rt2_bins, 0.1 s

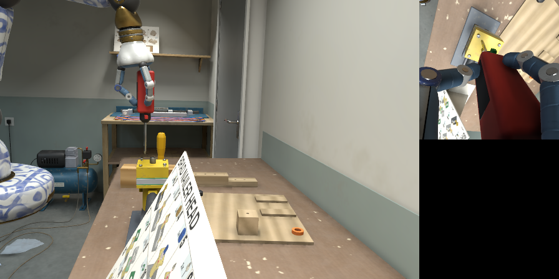R 514 -75 331, 17 3 -99, 99 -5 16, 35, tips 0 -19 143, 30 10 146, -21 14 144. Base. Camera 559 -982 400, 14 97 -18, 99 -14 3

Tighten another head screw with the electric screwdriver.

0 128 128 128 128 128 128 219 128 128 128 128 128 128 128 128 128 128 128 128
